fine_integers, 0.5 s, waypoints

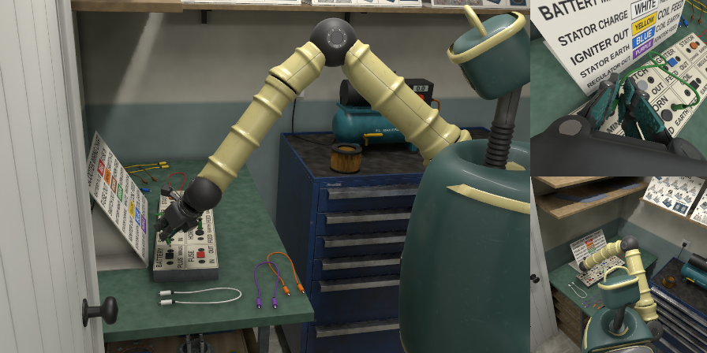R 832 61 99, 67 -20 -71, -28 -96 0, 11. Base. Camera 31 1132 813, 39 -84 -38, -90 -44 4
83154,6092,9884,27847,-4067,11410,1073,0,0,0

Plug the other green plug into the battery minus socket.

83339,6194,8441,27848,-4058,11413,698,7,2,-4
